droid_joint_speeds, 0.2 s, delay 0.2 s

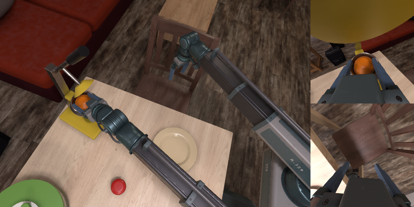R joints 34 120 160 0 -90 0, 614 -555 843, 0 0 -100, -56 -83 0, 80. L joints -21 161 175 1 -32 -2, 922 -177 954, 78 -32 -53, -38 -92 0, 60. Torso joints 593. Camera 603 94 1648, 6 -48 -88, -93 -34 12

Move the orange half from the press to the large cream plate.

[0.00, 0.000, 0.000, 0.00, 0.00, 0.00, 0.00, -0.01, 0.000, 0.000, -0.01, 0.00, 0.02, 0.25, 0.000]
